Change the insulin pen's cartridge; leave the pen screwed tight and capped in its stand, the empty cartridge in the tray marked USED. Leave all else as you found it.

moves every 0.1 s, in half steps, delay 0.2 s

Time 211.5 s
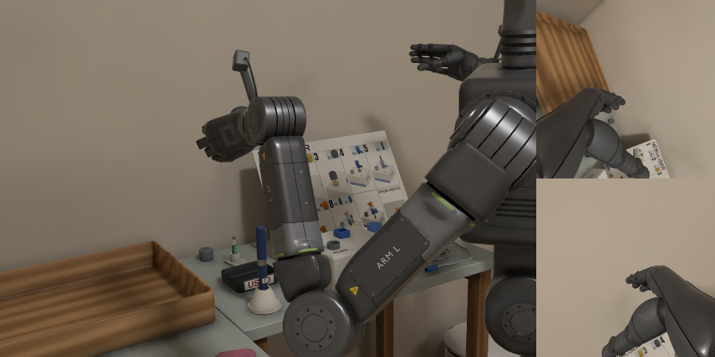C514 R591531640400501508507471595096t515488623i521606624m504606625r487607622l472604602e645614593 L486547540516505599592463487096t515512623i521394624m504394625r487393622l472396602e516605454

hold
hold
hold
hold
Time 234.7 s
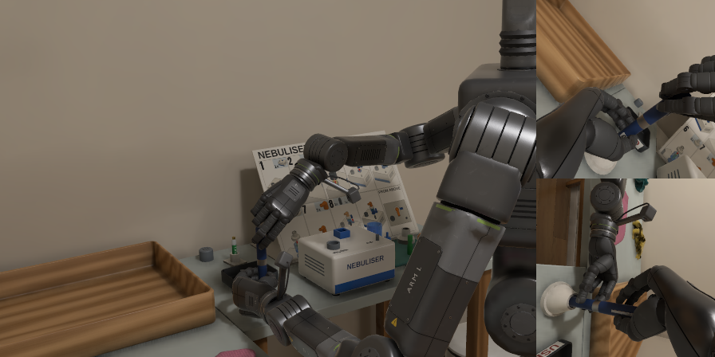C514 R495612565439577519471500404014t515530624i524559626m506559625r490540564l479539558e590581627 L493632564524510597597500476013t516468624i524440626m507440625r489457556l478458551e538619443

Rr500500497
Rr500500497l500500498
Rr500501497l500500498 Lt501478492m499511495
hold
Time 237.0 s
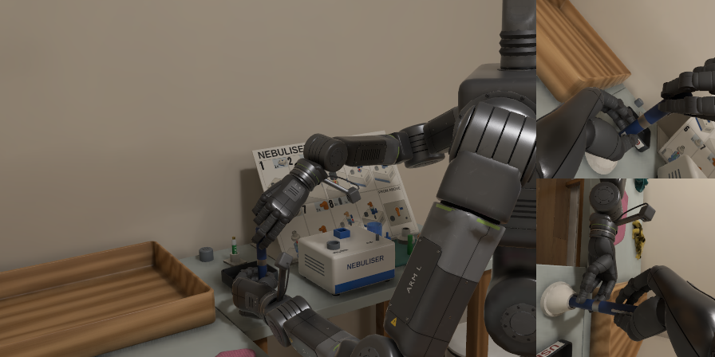C514 R495612565439577519471500404011t516532624i524558625m506558625r490543556l478542551e590581627 L493633564524510597597500476012t517467624i524441626m507441625r489456556l478458551e538619443

R502490499 L502506499
R500486500 L500508500
R499484498
R499482498 L501510497
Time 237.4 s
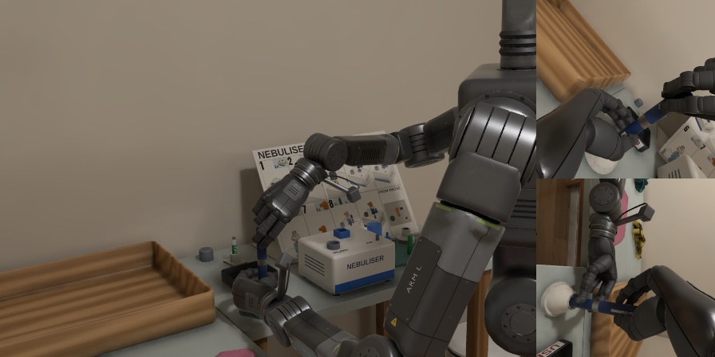C514 R495612565439577519471500404011t516532624i524558625m506558625r490543556l478542551e590580627 L493633564524510597597500476012t517467624i524441626m507441625r489456556l478458551e538619443

R501480497 L502512496
R502480496 L502514496
R502480496t505549470i493471485 L502516496
R503496498
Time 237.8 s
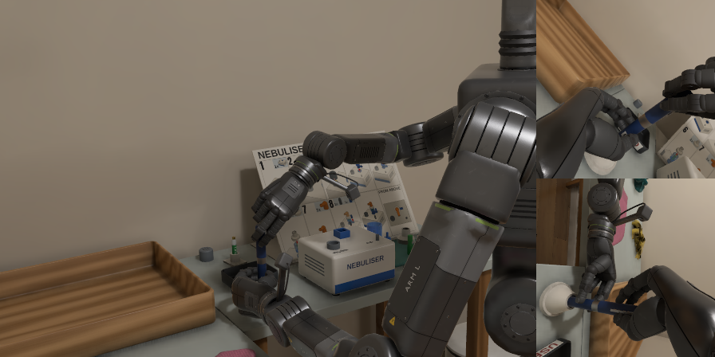C514 R494610565438576519471500404011t516532624i524558625m506557625r490543556l478542551e589580627 L493633564524509597597501476012t518467624i524440626m507441625r489456556l478458551e537619443

R500496500 L501512497t503451468r500500499
hold
hold
hold
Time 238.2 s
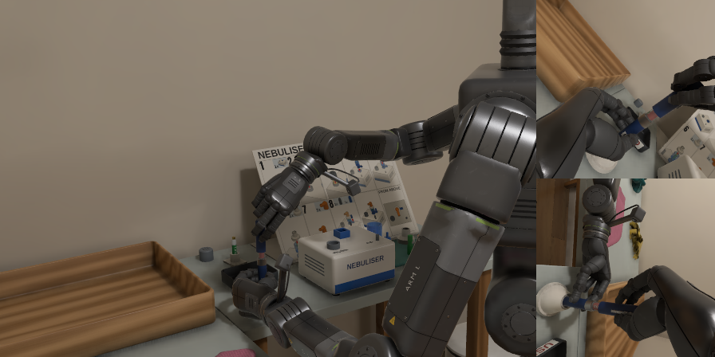C514 R495608565438577519471500404011t515532624i525557625m506557625r490543556l478542551e589579627 L493633564524509597597501476012t518467624i524440626m507441625r489457556l478458551e537619443

R502492499t505544476i494476488m499478487 L501510497t501456475i496524489m498522488
R502484499t503538482i494479491m499482490r499501499l500500499 L501508497t499462480i497520491m498518490l500500499
R500470500t502531487i496483492m500485492 L501506497t497469486i498517493m499515493
R500458500t501526491i495486494m500488494 L501506497t496475490i498514495m501512494
R500446500t501520494i494492497m498491496r500501499l500501499 Lt496477491i496512496m503511495
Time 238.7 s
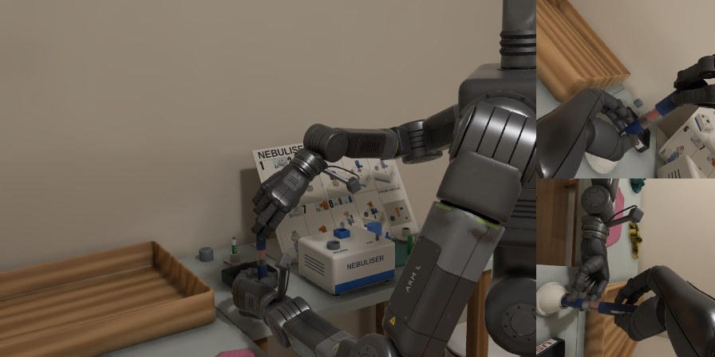C514 R495605565439577518471500404011t514530624i528555625m508558625r490543555l478542550e588578628 L493633564524510597597500476012t517468624i526441626m503440625r490457556l478458550e537619443

R500442500t502517495i496493498m497493497 Lt494479492i497511496m500510495
R500450500t503517495l501500500 Lt494481493i497511496m500509496l500500501
R499464498i498492497r500500501 Lt494482494
R499480498 Lt495483494i497510497m499508497
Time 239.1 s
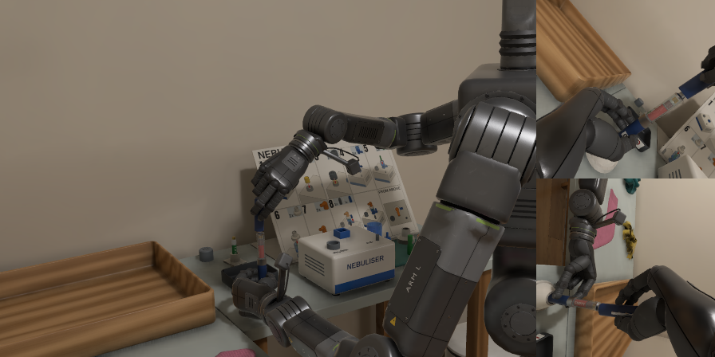C514 R495596565438576519471500404012t513530624i524557626m506558625r490544554l477543550e587574628 L493633564524510597597500476013t517468624i525440626m507440625r490457556l478458550e538619443

Ll501500500
R502498499 Li498509497
Lt497484495
hold
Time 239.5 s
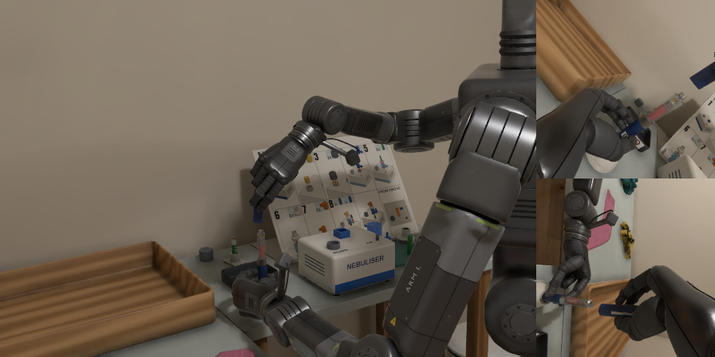C514 R495592565438577519471500404012t514530624i524557626m506558625r490544556l478542550e586572629 L493633564524510597597500476014t515468624i524440626m506440625r490457556l478458551e538619443

R498498504500504500500 Lm500507497
R493496511499508498500t503516496m500493497l500500501
R485498526499518498500t503515496 Lt497484495
R475500544496530498500i498492497
R467512560496536498500m500494497
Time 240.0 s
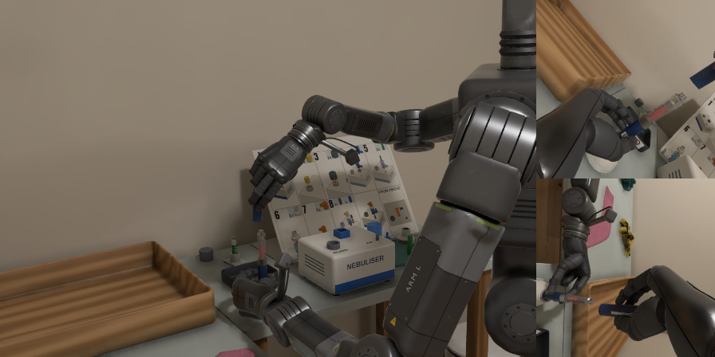C514 R494592567440577521467500406013t514530625i524557626m506558625r490544556l478542550e586572629 L493633564524510597597500476014t515469624i524440626m506440625r490457556l478458551e538619443

R463526570496536498500
R461542574496536498500
R460550576496536498500
R460556579497534499500
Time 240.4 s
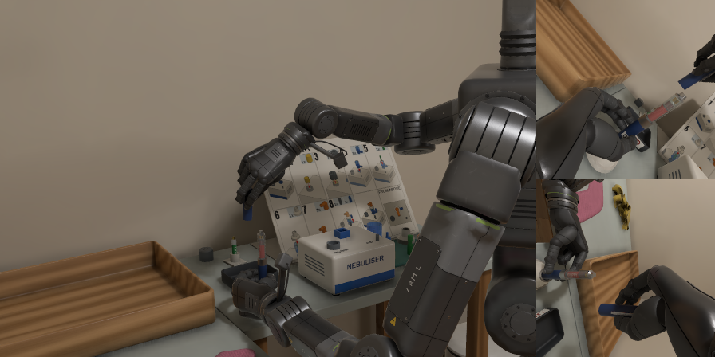C514 R486597582449579534443498418013t514529625i524557626m506558625r490544556l478542551e586574628 L493633564524510597597500476014t514469624i524440626m506440625r490457556l478458551e538619443

R459558582497534499500e496518490
R460558579497534499500e490516487
R461556574497532499500
R468556562497530499500
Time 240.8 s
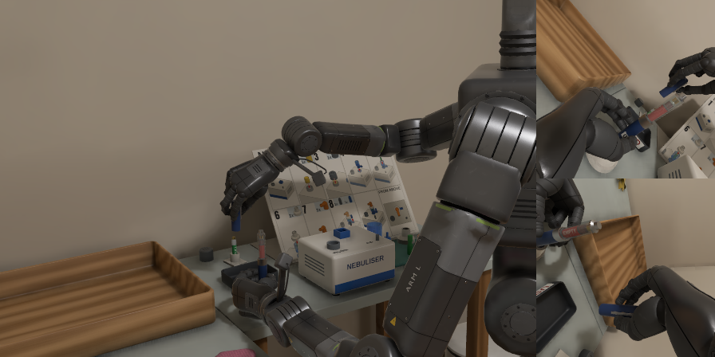C514 R478609599460581543425497434013t514529625i524557626m506558625r490544556l478542551e585578626 L493633564524510597597500476014t514469624i524440626m506440625r490457556l478458551e538619443

R475560551497530499500
R482564535497528499500
R487572520497528499500 Lt498484495
R492572510498526501500
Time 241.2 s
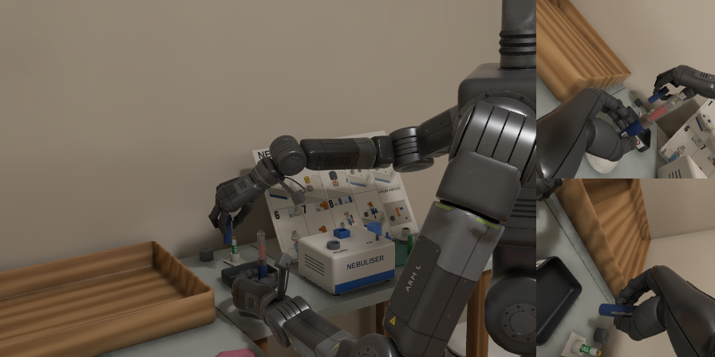C514 R473622610470583548413496452013t514529625i524557626m506558625r490544556l478542551e582584622 L493633564524510597597500476014t514469624i524440626m506440625r490457556l478458551e538619443

R494570506498524501500
R496556505498518501500
R498538501500512500500
R500522500t504515496
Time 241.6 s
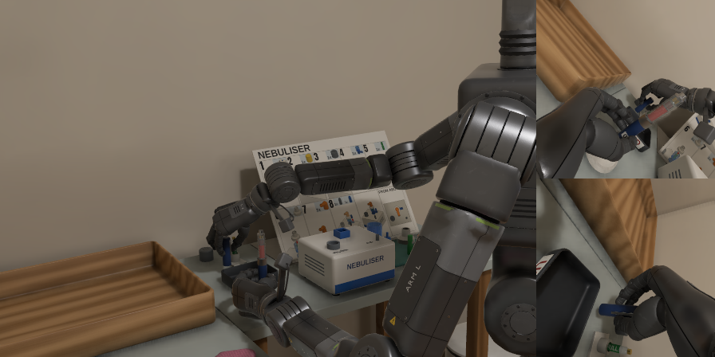C514 R472636613478584550406495467013t514529625i524557626m506558625r490544556l478542551e580591615 L493633564524510597597500476014t515469624i524440626m506440625r490457556l478458551e538619443

R502512499
R502506499t501508498i499496499m500497499
Rt499500500i500499500m500500501
Rt499499500i500501500m500501500
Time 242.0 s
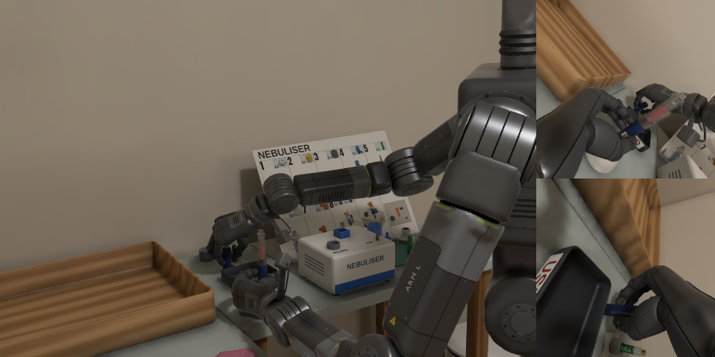C514 R472640613479583551405496469013t515529625i524557626m506557625r490544556l478542551e580593614 L493633564524510597597500476014t515469624i524440626m506440625r490457556l478458551e537619443

Rt500498500i500501500m500501500 Lt499484495
Ri500502499m500502499
Rt500498500i500503500m500503500
Rt500494500i500511500m500509500r500498503l501498502
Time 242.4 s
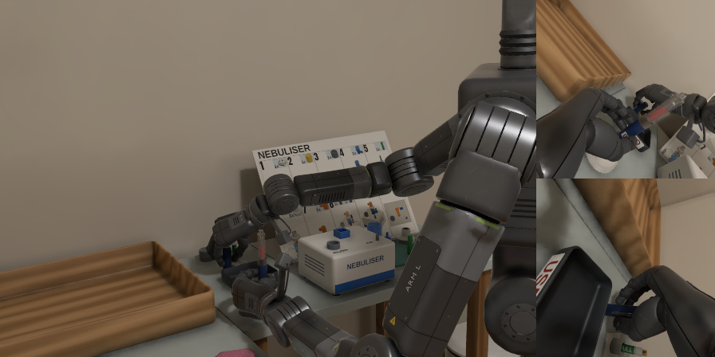C514 R472640613479583551405496469017t514527625i524559626m506560625r490544556l478542551e580593614 L493633564524510597597500476014t515469624i524440626m506440625r490457556l478458551e537619443

Rt501492500i500513500m500511500r500499503l500499502
Rt501496499m500509500r500499505l500499504
Rr500499503l500499503
Rt500501500r500497504l501498504
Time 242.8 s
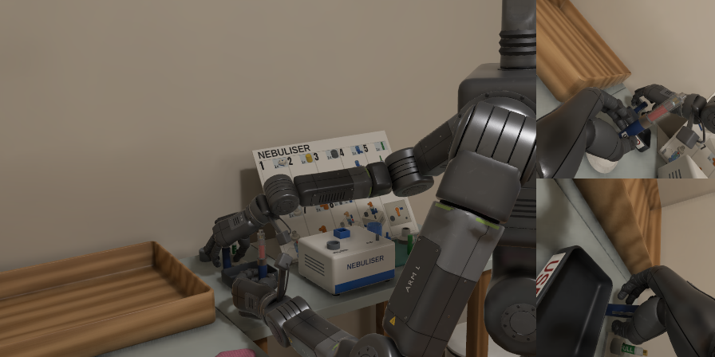C514 R472640613479583551405496469036t515520625i524571626m506571625r490542559l478541553e580593614 L493633564524510597597500476014t515469624i524440626m506440625r490457556l478458551e537619443

Rr500498504l501499503
Rr500499504l501499503
Rr500500502
R501492497r500500502l500500502
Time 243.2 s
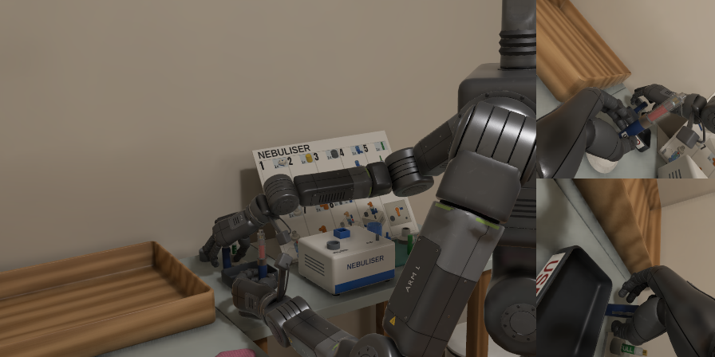C514 R472640613479583551405496469036t515521625i524573625m506572625r490540564l478539557e580593614 L493633564524510597597500476014t515469624i524440626m506440625r490457556l478458551e537619443

R502482492
R505464485
R510448478
R510444478
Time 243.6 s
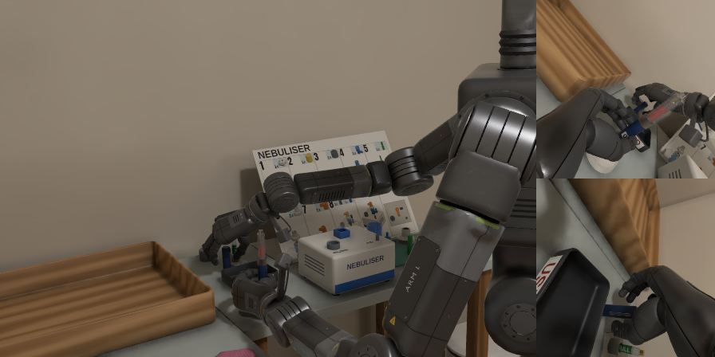C514 R472637611479583551405496469036t515521625i524573625m506572625r490540566l478539560e580592614 L493633564524510597597500476014t515469624i524440626m506440625r490457556l478458551e537619443

R509452480 Lt500484495
R506468487
R503484493
hold
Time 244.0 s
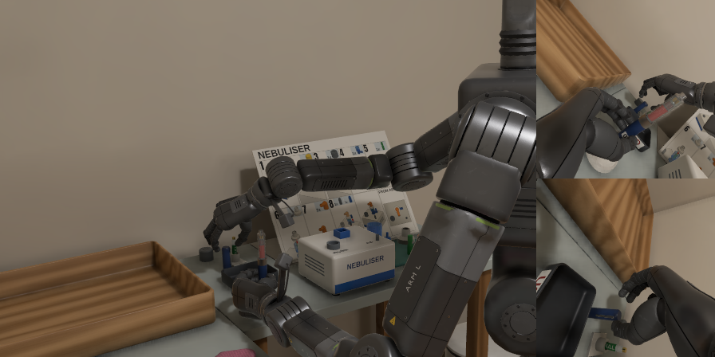C514 R474628608479583551405495469036t515521625i524573625m506572625r490540566l478539560e580590616 L493633564524510597597500476014t515469624i524440626m506440625r490457556l478458551e537619443

hold
R501488494496510500500t500503500i499497500m500497500
R504474488494524501500t500504500i499498500m500499500r500500499 L502502499
R507452477488542503500t501509498i499496499m500497499r500501498l501501498e470500481
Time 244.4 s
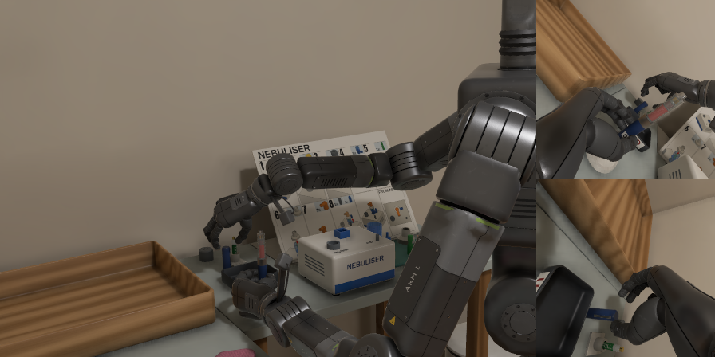C514 R474627608480583551405496469036t515521625i524573625m506572625r490540566l478539560e580590616 L493633564524510597597500476014t515469624i524440626m506440625r490457556l478458551e537619443

R510436470484558501500t500502500i500499500m500499500r500501500l501500500
R509426469482564502500t500498500r500500501
R512426469480566503500
R513426468479570501500t500498500
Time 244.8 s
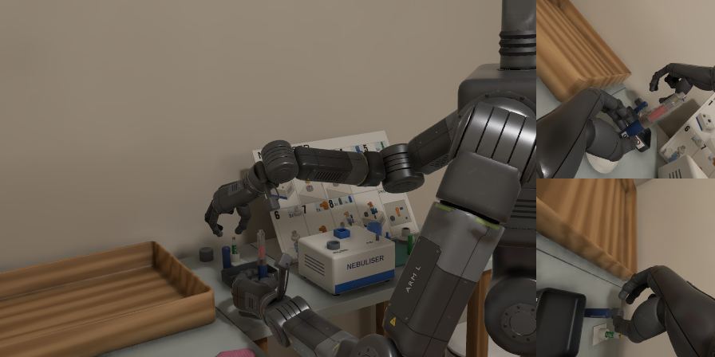C514 R476616602497589546400493507028t515526624i523570625m506569625r490540566l479539559e572590610 L493633564524510597597500476014t515469624i524440626m506440625r490457556l478458551e538619443

R515428467479570501500i500499500
R517440459483572506500
R522458456485570509500 L502502499
R519478462489554509500
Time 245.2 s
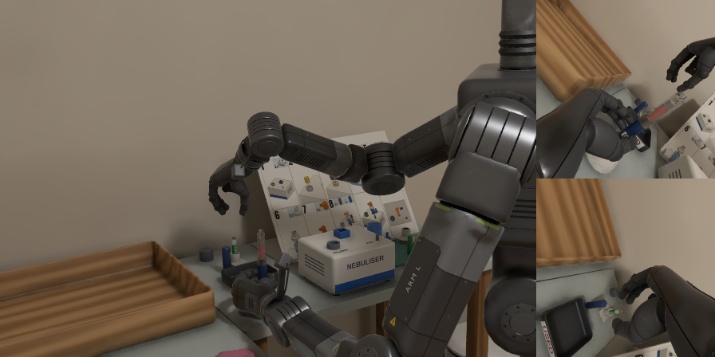C514 R479604596512594532412495548030t515524624i523569625m506570625r490540566l479539560e562588603 L493633564524510597597500476014t515469624i524440626m506440625r490457556l478458551e538619443

R509488469495530508500e481472495
R506496475497520507500e486418549
R512498488498520504500e487404560
R517504494497522502500e490432534
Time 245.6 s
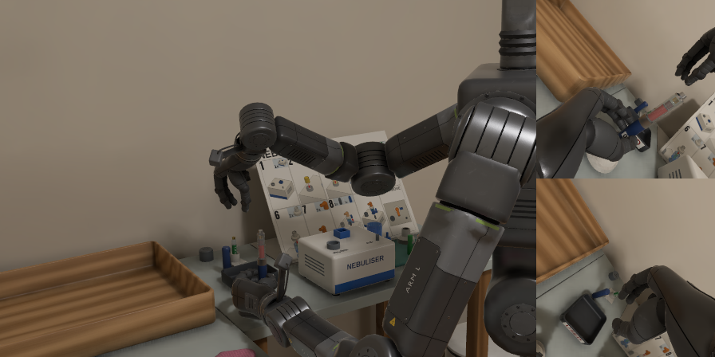C514 R482599587513597521434493574030t515524624i523569625m506569625r490540566l479539560e555580599 L493633564524510597597500476014t515469624i524440626m506440625r490457556l478458551e538619443

R514502484496520505500e491450515
R514498473495528508500e483430511
R522498456493546511500e473398502
R530500446491562515500e463386483
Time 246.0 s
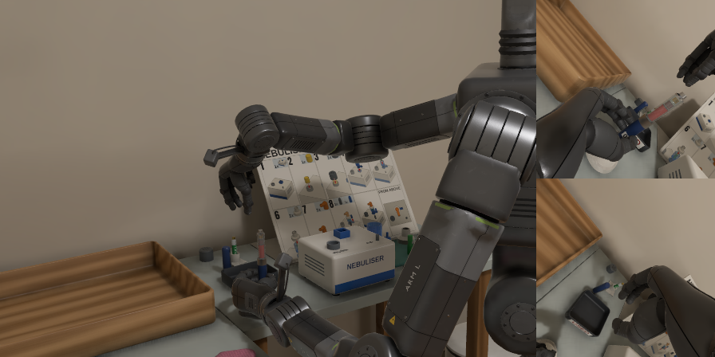C514 R484600585513598517445493583030t515524624i523569625m506569625r490540566l479539560e553571603 L493633564524510597597500476014t515469624i524440626m506440625r490457556l478458551e537619443

R534500441491570520500e467402469
R535502438491572520500e470428460
R533506442490564518500e476456461
R525518454492552514500e483480468
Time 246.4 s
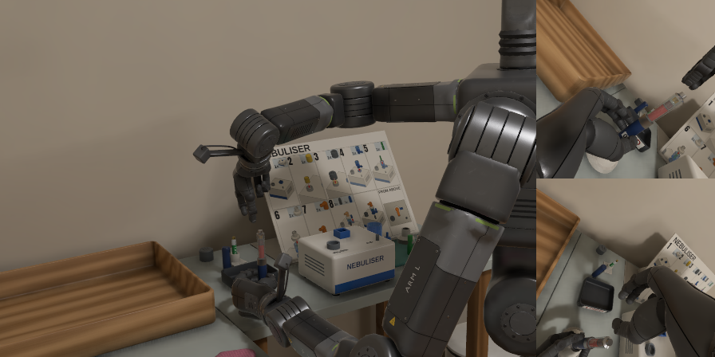C514 R490601574507599508485494599030t515524624i523569625m506569625r490540566l479539560e547550601 L493633564524510597597500476014t515469624i524440626m506440625r490457556l478458551e538619443

R517534471494534509500e489492479
R509542485496516505500e489500483
R504536495e494502490
R502524499e495500491
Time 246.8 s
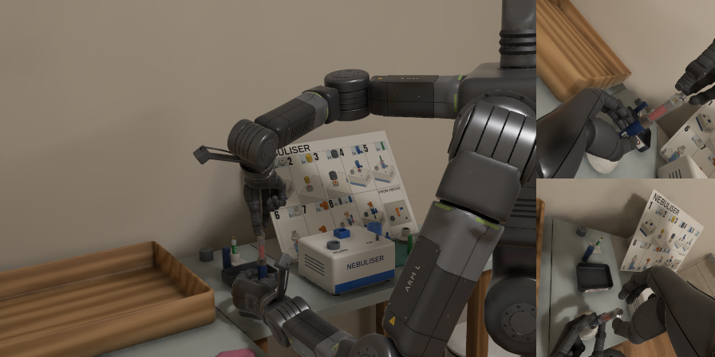C514 R494607566499600502517498598030t515524624i523569625m506569625r490540566l479539560e543544594 L493633564524510597597500476014t515469624i524440626m506440625r490457556l478458551e538619443

R502510499499500498500e500490496
Re500488496
R501498502500500500500 Le497500499
hold
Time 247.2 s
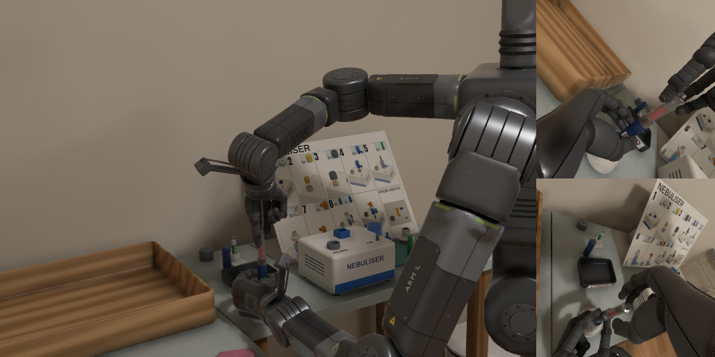C514 R494611565500600501518499598030t515524624i523569625m506569625r490540566l479539560e543544593 L493633564524510597597500476014t515469624i524440626m506440625r490457556l478458551e537619443

R503498501
hold
hold
hold
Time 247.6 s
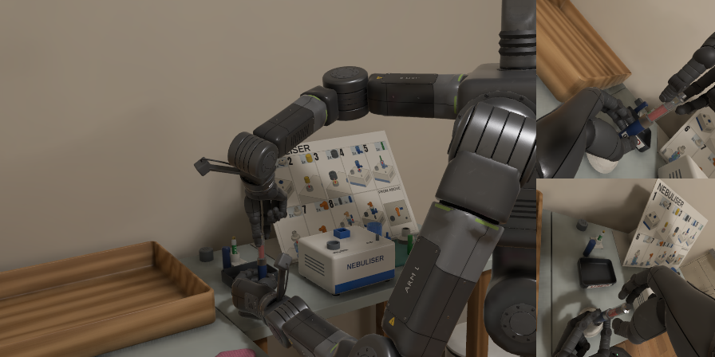C514 R494611566500600501518499598030t515524624i523569625m506569625r490540566l479539560e542543593 L493633564524510597597500476014t515469624i524440626m506440625r490457556l478458551e537619443

hold
R503500501
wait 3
Lt501480493i498512495m500508496
Lt502469487i497517493m499514493r500501501l501500501
L503504501t503464483i496520492m499516492
Lt503463482i496520491m499517492
L502504499r500499499
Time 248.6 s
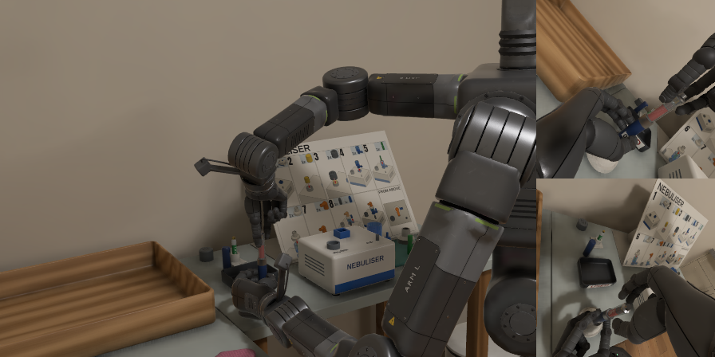C514 R494611566500600501518499598030t515524624i523569625m506569625r490540566l479539560e543543593 L493633564524510597597500476013t516468624i525441626m507440625r490457556l478458551e537619443

Li495521491m497517492l500500499
hold
hold
R501514502
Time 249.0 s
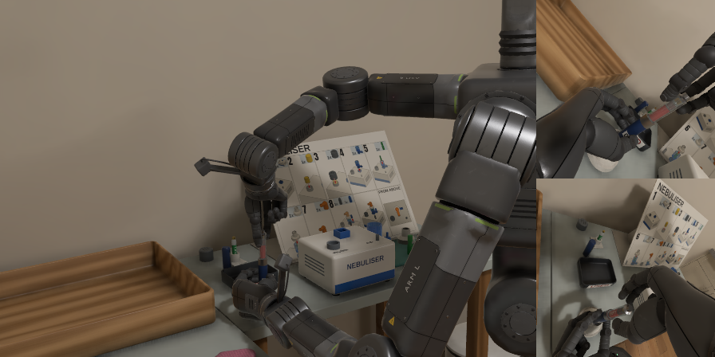C514 R494611566500600501518499598030t515524624i523569625m506569625r490540566l479539560e543543593 L493634564524510597597500476012t517468624i528442625m507441625r490457556l478458551e537619443

R503532501
R503546501
R504550502
R504542502
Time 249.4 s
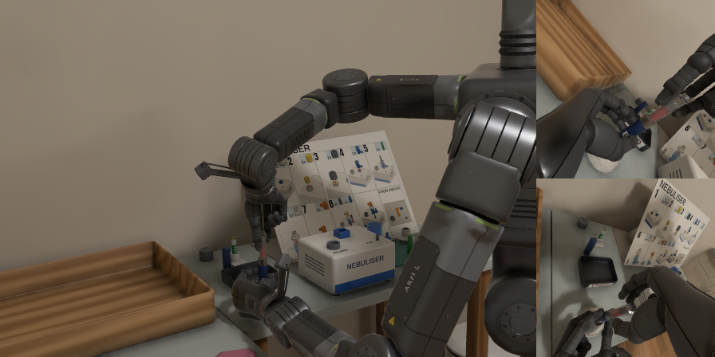C514 R494614566500600501518499598030t515524624i523569625m506569625r490540566l479539560e542545593 L493634564524510597597500476012t517469624i528442625m505441625r490457556l478458551e537619443

R503530501
hold
Lt503462482i491521491
hold
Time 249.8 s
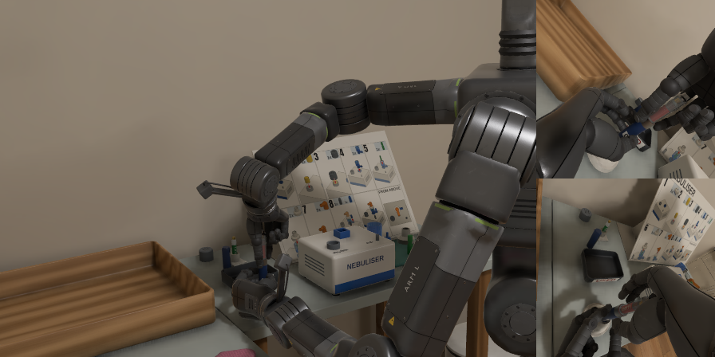C514 R494623566500600501518499598030t515524624i523569625m506569625r490540566l479539560e542551592 L493634564524510597597500476012t517469624i528442625m505441625r490457556l478458551e537619443

Rt500504500i500495500m500495500
Li488521490
Rt500504500i500495500m500495500
Rt500504500i500495500m500495500
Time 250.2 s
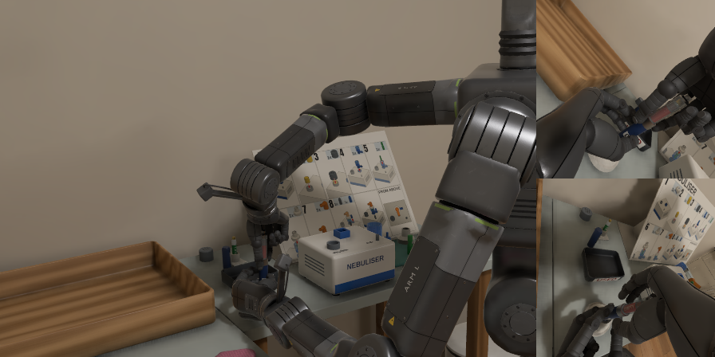C514 R494623566500600501518499598025t515526624i523566626m506567625r490540566l479539560e542551592 L493634564524510597597499476012t517469625i530443625m505441625r490457556l478458551e537619443

Rt500504500i500495500m500495500
Rt500504500i500494500m500495500 Li490522489
Rt500499500i500494500m500498500
Ri500494500m500500499
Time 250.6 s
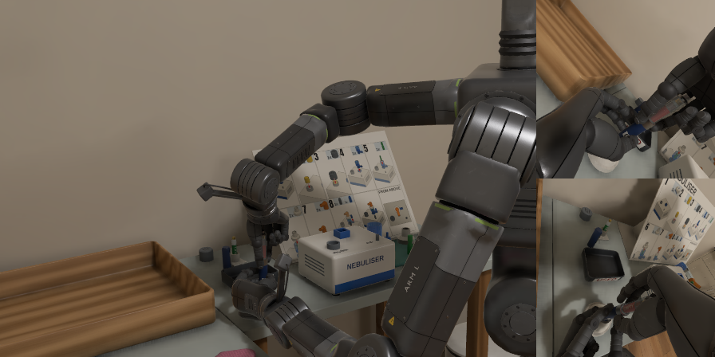C514 R494623566500600501518499598016t515530624i523561626m506562625r490540566l479539560e542551592 L493634564524510597597500476012t517469625i529443626m505441625r490457556l478458551e537619443

Rt500510497i499496498m500495498r500500499l500500499
Rt501520494i498493496m500491496r500500497l500500497
Rt501517495i499495497m500493497 Lt504462481i491523488m500516492
Rt501516495i499493497m500492497r500500497l501500497
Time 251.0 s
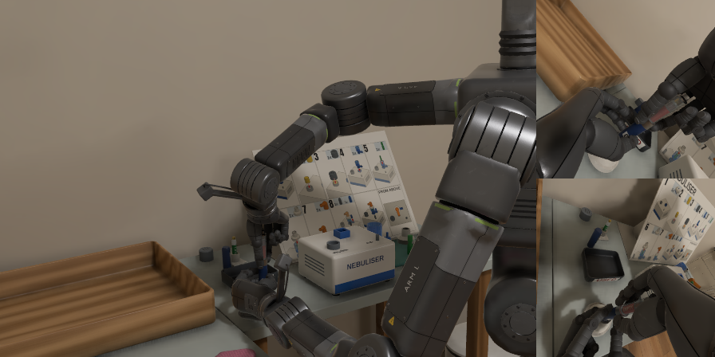C514 R494623566500600501518499598013t515530624i524557626m506560625r490540566l479539559e542551592 L493634564524510597597500476012t517469625i528442626m505441625r490457556l478458551e537619443

Rt501517494r500500497l501501497
Rm499491496r500500497
Rr500500497l500500498
Rt501516495r500500497l500500498
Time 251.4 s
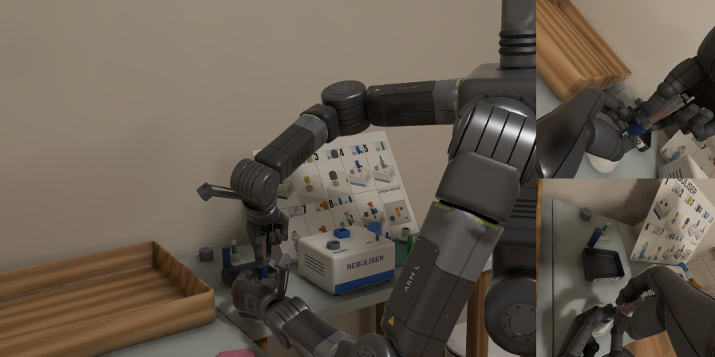C514 R494623566500600501518499598011t516533624i524557625m507560625r490540561l479540555e542551592 L493633564524510597597500476012t516469624i526442626m506441625r490457556l478458551e537619443

hold
hold
R503500501500480500500t501517494i498492497r500501498l500501499
R503498501500442500500e512474528
R503498501500412500500
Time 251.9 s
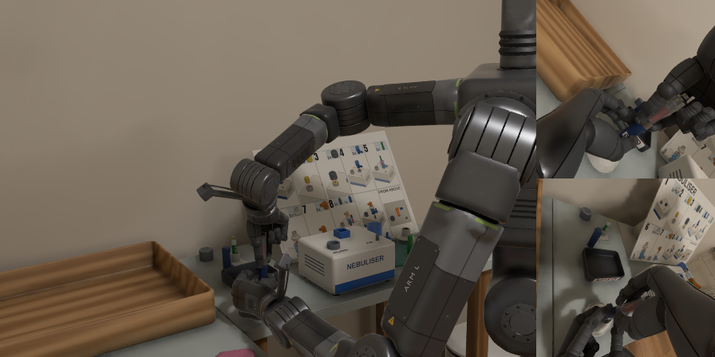C514 R494623566500600501517499599011t516533624i524557625m506560625r490540558l479540553e542551592 L493634564524510597597500476012t516469624i526442626m506441625r490457556l478458551e537619443

R503498501499402498500t498516495r499501499l500501499 L503502501
R503498501501402497500e535464556
R501498502500402500500
R502498499500420500500t494518493i498489496r500502499
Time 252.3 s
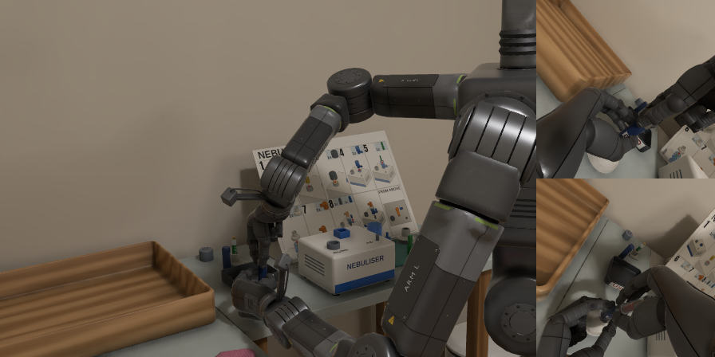C514 R494623566500600501459499591009t520533624i524558625m505557624r490541557l478541551e546546600 L493634564524510597597500476012t517469624i526442625m506441625r490457556l478458551e537619443

R503498501500456500500t494521492i498488495m500492496
R502498499t495522491
Rm500489495
Ri497489496
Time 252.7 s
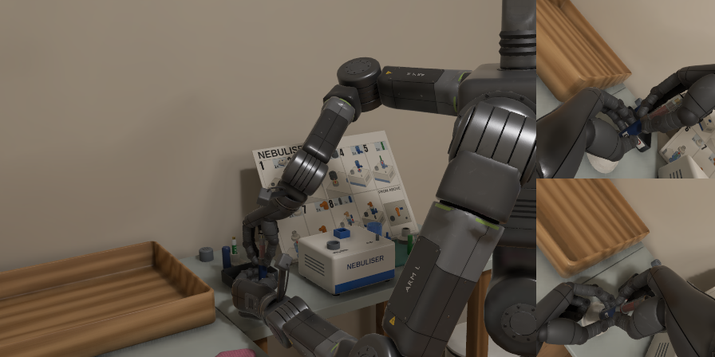C514 R494623566500600501423499564009t517533624i525557625m505559625r490543556l478542551e553541609 L493634565524510597597500476012t517469624i526442626m506441625r490457556l478458551e537619443

hold
hold
Rt499511496i498494498m500494497 Lt502465485i494522490m500513494
Rt501500500i501500500m500499500 Lt502468486i494520490m500512494
Rt500499500i500501500m500501500 Lt501470488i497517493m500511495
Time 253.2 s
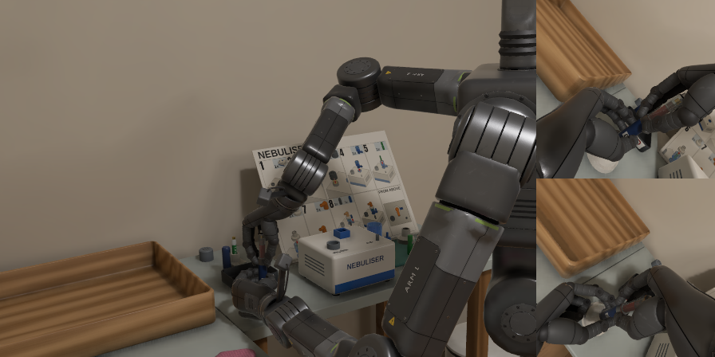C514 R494623566500600501423499564010t516533624i524557625m506559625r490543556l478542551e553541609 L493634565524510597597500476012t517469624i523442626m506441625r490457556l478458551e537619443

Rt500499500i500502500m500502500 Lt501472489i500514495m500510496
Rt499499500i500502500m500503500 Li498515494m499509496
Rt499498500i500502500m500503500 Lt499473489i498515494
Rt499494500i500508500m500506500r500499504l500499503 Lt499474490m499509496
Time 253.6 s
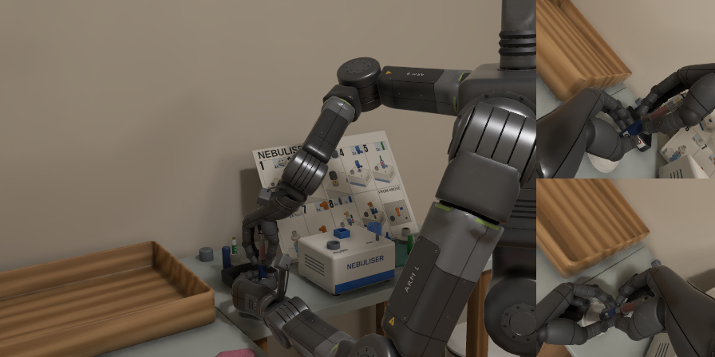C514 R494623566500600501423499564015t517531624i525560625m506562625r490543556l478542551e553541609 L493634564524510597597500476013t517469624i523441626m507440626r490457556l478458551e537619443

Rt499495500i499508500
Rt499497500m501504500r500498507l501498506 Lt499475491i499514495
hold
R503486501r500501503l500500503e499486498
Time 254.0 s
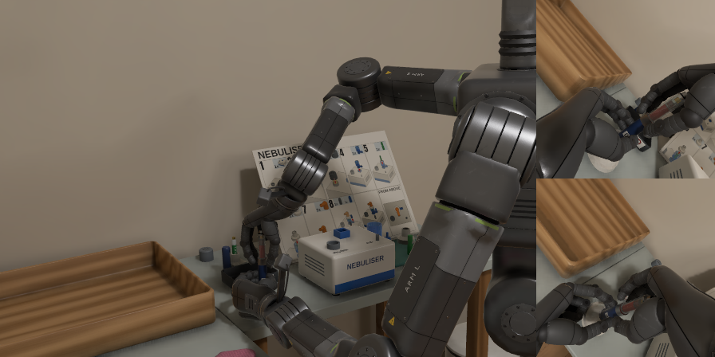C514 R494623566500600501423499564027t516526624i524568625m506567625r490541560l478540555e553541609 L493634564524510597597500476013t517469624i522441626m507440626r490457556l478458551e537619443

R502464499r500500502l500500502e504472502 Lt498475491i497515494e494496499
R502444499r500500502e509466504
R499434498e510462505
R502456499r500499501l501500501e507476503 Lt498476491i499514495
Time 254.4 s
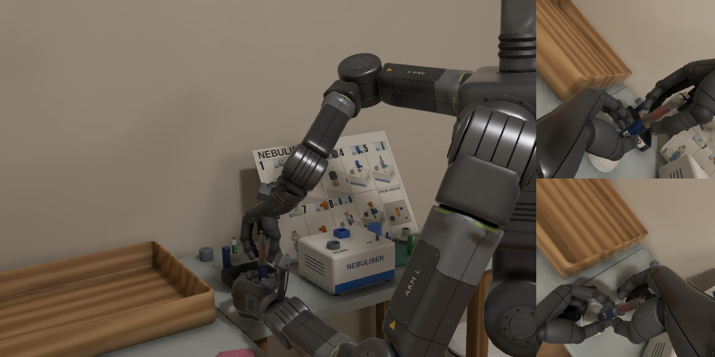C514 R494619566500600501423499564028t516525624i524568625m507568625r490541564l478539558e553539609 L493634564524510597597500476013t517469625i522441626m507440626r490457556l478458551e538620443

R502474499r500499501e504484502 Le500500500
hold
hold
Li498514494
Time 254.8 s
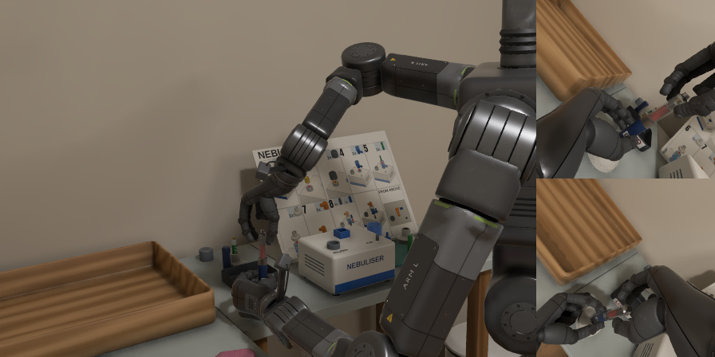C514 R494611566500600501423499564028t516525624i524568625m507568625r490540566l479539560e555533610 L493634564524510597597500476013t517469625i523441626m507440626r490457556l478458551e537618443

Lt497476491
hold
Rt499504500i500495500m500496500
hold
Rt500504500i500495500m500496500
Rt500504500i500495500m500496500
